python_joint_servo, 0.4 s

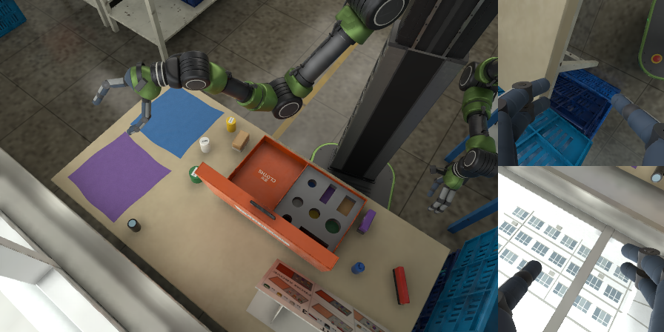R joints 48 31 106 -21 -51 -128, 549 -754 1242, 68 -50 -54, 14 81 -58, 90, tips 0 -54 145, 12 53 146, -12 53 146. L joints 3 -36 134 6 -110 -4, 279 199 852, 47 -12 -88, -88 -3 -47, 69, tips 0 44 146, 12 -43 147, -12 -43 147. Torso joints 655. Base. Camera 921 -260 1964, -43 -15 -89, -35 94 1
right.servo_j([0.840, 0.547, 1.849, -0.362, -0.899, -2.234])
right.gripper.move(0.090)
right.move_thumb(0.000, -0.054, 0.145)
right.move_index(0.012, 0.053, 0.146)
right.move_middle(-0.012, 0.053, 0.146)
left.servo_j([0.048, -0.620, 2.331, 0.107, -1.928, -0.064])
left.gripper.move(0.069)
left.move_thumb(0.000, 0.044, 0.146)
left.move_index(0.012, -0.043, 0.147)
left.move_middle(-0.012, -0.043, 0.147)
torso.move(0.655)
base.move(0.000, 0.000, 0.000)

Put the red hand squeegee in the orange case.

right.servo_j([0.831, 0.606, 1.734, -0.427, -1.169, -2.394])
right.gripper.move(0.087)
right.move_thumb(0.000, -0.053, 0.145)
right.move_index(0.012, 0.052, 0.146)
right.move_middle(-0.012, 0.052, 0.146)
left.gripper.move(0.070)
left.move_thumb(0.000, 0.045, 0.146)
